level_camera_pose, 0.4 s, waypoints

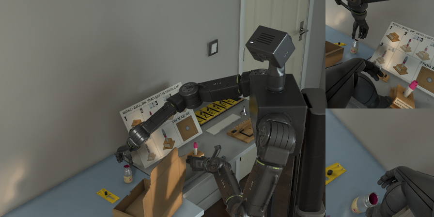R -240 1135 1549, 0 100 0, -78 0 62, 53, tips 13 6 104, 17 72 105, 4 72 105, -10 73 102, -22 71 93. L 86 1139 1562, 7 47 88, 100 0 -7, 43, tips 12 -12 105, 20 -67 105, 5 -67 105, -8 -34 55, -18 -33 50. Base. Camera 1245, -3 49 87, 100 6 0
R440784637500600500422500562053t500500500i500500500m500500500r500500500l500500500 L521785640507547588600500493043t500500500i500500500m500500500r500500500l500500500 B500500500

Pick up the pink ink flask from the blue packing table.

R441795638499600500422499562047t500505500i500499500m500499500r500497500l499501499 B500500501
